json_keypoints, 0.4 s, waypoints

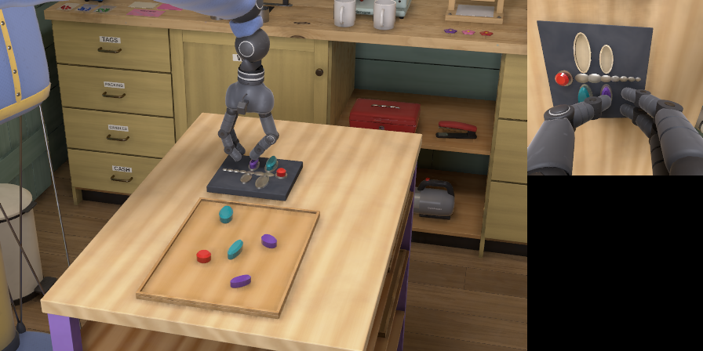R 606 334 56, -6 -1 -100, -96 -27 6, 15, tips 0 -18 174, 15 20 178, -15 20 178. Base. Camera 1638 -1206 930, -48 75 -45, 84 54 -1
{"arm": {"points": [613.8, 335.2, 175.5, 623.1, 338.4, 54.7, 589.3, 328.8, 56.9], "thumb": [0.0, -17.9, 173.7], "index": [15.2, 19.8, 178.4], "middle": [-15.2, 19.8, 178.3]}, "base": [0.0, 0.0, 0.000]}

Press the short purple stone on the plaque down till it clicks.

{"arm": {"points": [612.7, 334.0, 186.3, 628.0, 338.9, 64.2, 575.2, 323.8, 69.5], "thumb": [0.0, -33.5, 180.1], "index": [15.2, 24.8, 178.4], "middle": [-15.2, 24.8, 178.3]}, "base": [-0.1, 0.0, 0.000]}
